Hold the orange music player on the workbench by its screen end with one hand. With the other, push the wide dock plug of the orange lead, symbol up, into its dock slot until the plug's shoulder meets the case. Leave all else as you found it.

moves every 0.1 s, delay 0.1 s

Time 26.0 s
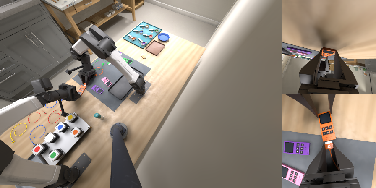C565 R396651343492583445406513532025 L391651321515574565402502521039

R499497490
R499497490
R499498490
R500499491499498500500
hold
R500500492500498500500
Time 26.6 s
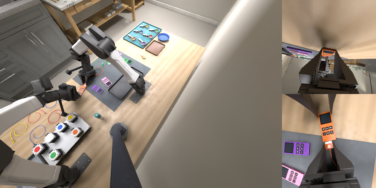C565 R396652343492583445406513532025 L391651321515574565402502521039

hold
R500501492
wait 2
R499495486496498500500 L509531479488500497500
R497491479492498501500 L511530484490501497500
R496486470489498502500 L514529489492502497500
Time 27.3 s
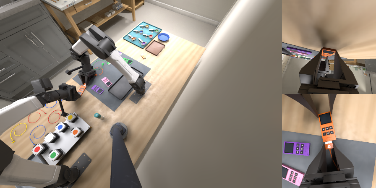C565 R396651343493583445406513532025 L391651321515574566402502521039

R494482461485497503500 L516528493494503496500
R493476451481497503500 L519526498496505496500
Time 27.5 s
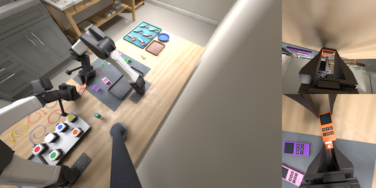C565 R396651342493583444406513531025 L391651321516574566402502521039

R491471440477497503500 L522525503499506496500
R490465430474497504500 L525524508501507495500
R490460421470496504500 L528522512503508495500
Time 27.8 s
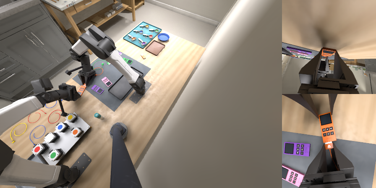C565 R396651341493582444406514531025 L391651322516574566402502521039

R490455414468496504500 L531521516504509494500
R490450409466495504500 L532520519506510494500
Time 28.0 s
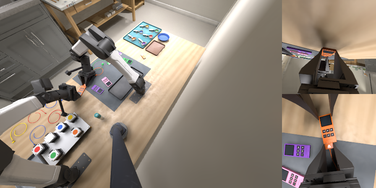C565 R396651340493582443406514531025 L391651322516574566402502521039

R490450408465495504500 L533519519
R489451411466495504500 L532520518
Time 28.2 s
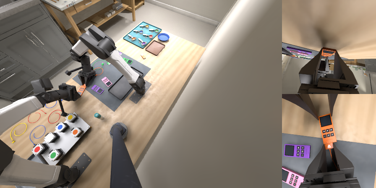C565 R397651340493581443406514532025 L392651322516573566402502521039

R490457421471496504500 L529522513503509495500
R490464434476496504500 L525524507500507495500
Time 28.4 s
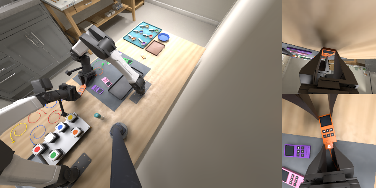C565 R397651340493582443406514532025 L391651322516573566402502521039

R492472449482497503500 L520526500497505495500
R493479464488498503500 L516528493494503496500
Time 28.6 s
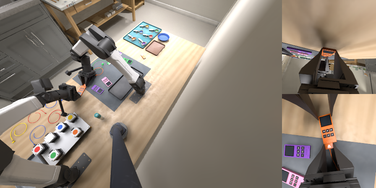C565 R397651340492582443407514533025 L391651322516574566402502521039

R495486479494499502500 L512529486491501497500
R498493492498500501500 L508531480488499497500
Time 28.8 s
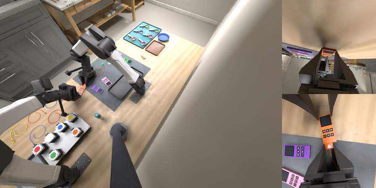C565 R396651341492583444407513533025 L391651321516574566402502521039

R500498503502501500500 L506532474486498497500
R502501511505502499500 L504533470484497498500
R503501513 L504533470
R503501512505501499500
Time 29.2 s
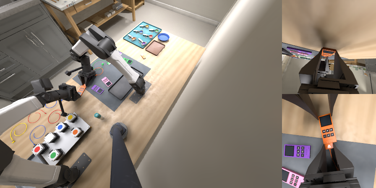C565 R396652342491584446407512535025 L391651321515574565402501521039

R503501510
R503501510
R503501509504501499521 L504532471485498498519
R502500507 L504527477488498498500
R502499504503500500500 L504520485491499498500
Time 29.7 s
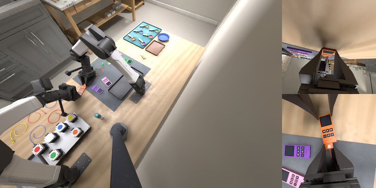C565 R396652342491584446407512535025 L390651321515574565402501521045

R501497500501500500500 L499513494496499500500
R500495498500500501500 L500506500499499501500
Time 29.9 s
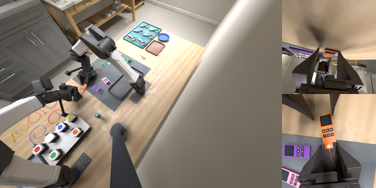C565 R396652342491584446407512535046 L392651321517574565402503522057

R499490499 L498495502500499501500
R498484501501500502500 L496482503501499501500
R500475505 L493467499502500502500
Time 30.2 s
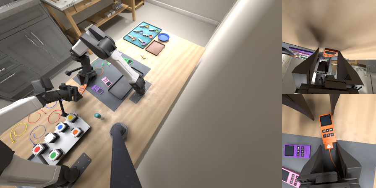C565 R396652341491584446407512534046 L392651321516574565402503522058

R501467509502499502500 L489454495
R507461516 L483447489
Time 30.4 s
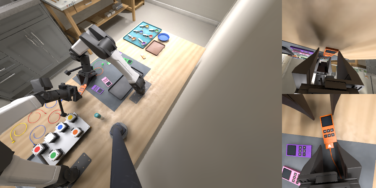C565 R396649342492584446407513535046 L391649320517575564402503521058

R513460523 L480449485
R516463526 L484461485
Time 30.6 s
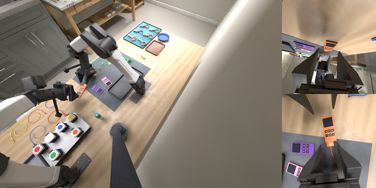C565 R397644343492584446407513534046 L389641318516575564402502522058

R515467524 L490474489
R511475518 L495484494
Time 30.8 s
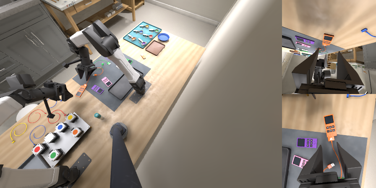C565 R400638348491584446407512534046 L386633315515574566402501521058

R508481512
R505486507
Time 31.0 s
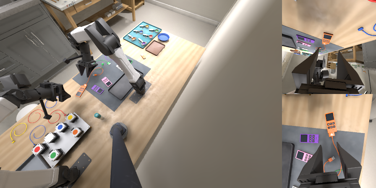C565 R402634351491584446407513534046 L385632313515574565402501521058

hold
hold
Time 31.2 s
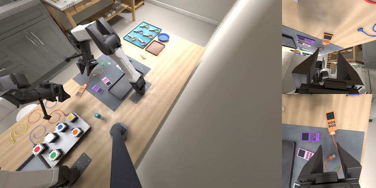C565 R404633352492584446407513534046 L385632313515575565402502521058

hold
hold
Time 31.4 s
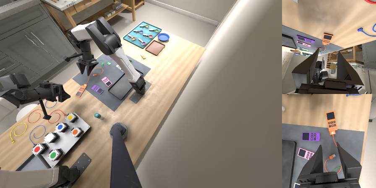C565 R404633352492584446407513534046 L385632313515575565402502521058

hold
hold
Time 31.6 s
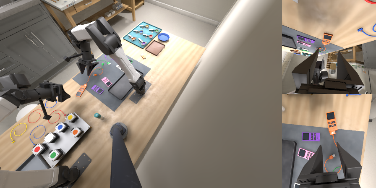C565 R404633352492584446407513534046 L385632313515575565402502521058

hold
hold
